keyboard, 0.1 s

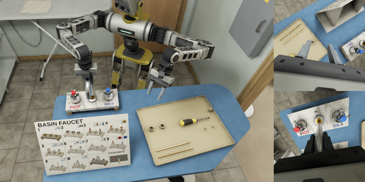R -229 810 739, -1 100 0, 99 1 14, 25. L 121 744 607, -28 88 -39, -81 0 58, 50. Base. Camera 1040, 4 76 64, 100 -5 0

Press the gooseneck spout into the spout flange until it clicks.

R> a1 x10
